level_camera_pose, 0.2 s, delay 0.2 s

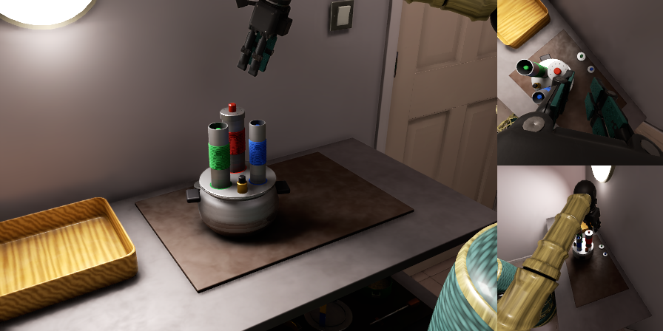R 6 310 1153, -32 93 17, 47 0 88, 32. Base. Camera 702, -1 45 89, 100 2 0
R502577538468593517547500588032 B500500500

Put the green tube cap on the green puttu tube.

R487588552466593515540500592032
